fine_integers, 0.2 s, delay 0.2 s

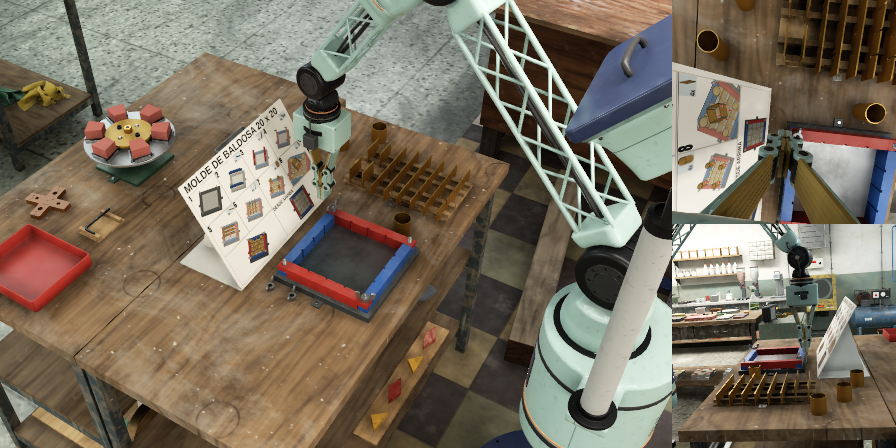R 783 -106 108, -1 0 -100, -100 2 1, 0. Base. Camera -54 1171 1403, 39 -62 -68, -85 -53 0
78258,-10613,10811,21999,-22378,-61,0,0,0,0

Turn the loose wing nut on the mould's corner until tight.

77468,-12086,8914,23749,-20511,-46,0,0,3,-4
